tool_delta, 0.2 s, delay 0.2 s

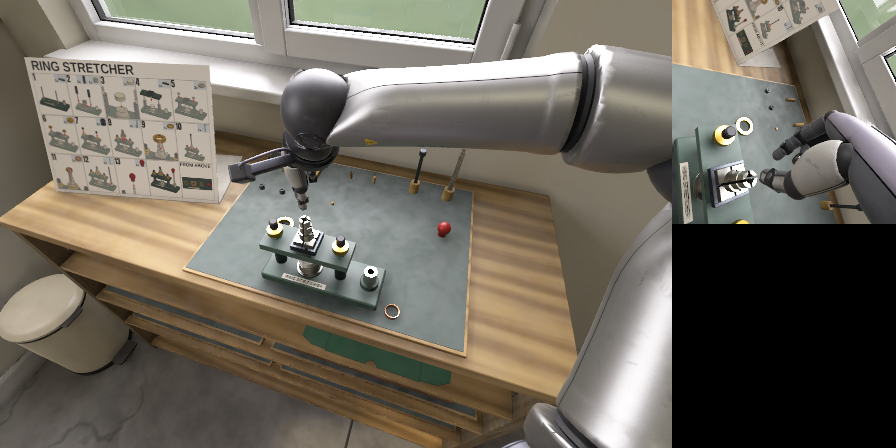R -55 332 348, 2 100 -8, -31 8 95, 6, tips 13 26 105, 13 52 106, 5 36 62, -8 34 55. Base. Head -12 49. Camera 1337, 0 75 66, 100 0 0

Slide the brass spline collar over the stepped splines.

R500500500500500500565t500465499i504534499m499541544r500500500 B500500500
